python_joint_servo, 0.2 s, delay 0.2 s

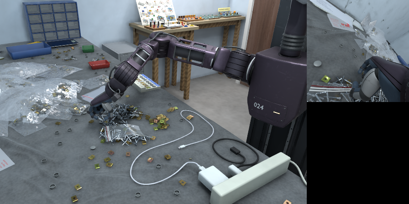R joints 114 63 -120 96 62 -79 92, 529 -395 48, 0 0 -100, 57 -82 -1, 13, tips 14 21 91, 14 57 92, 5 37 62, -9 34 55, -18 33 50. Torso joints 443. Base. Camera 899 302 512, -59 -67 -45, -75 66 1
arm.servo_j([1.983, 1.095, -2.092, 1.677, 1.087, -1.386, 1.605])
arm.gripper.move(0.013)
arm.move_thumb(0.014, 0.021, 0.091)
arm.move_index(0.014, 0.057, 0.092)
arm.move_middle(0.005, 0.037, 0.062)
arm.move_ring(-0.009, 0.034, 0.055)
arm.move_little(-0.018, 0.033, 0.050)
torso.move(0.443)
base.move(0.000, 0.000, 0.000)

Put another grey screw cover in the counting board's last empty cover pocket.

arm.servo_j([1.950, 0.780, -2.176, 1.421, 1.232, -1.354, 1.742])
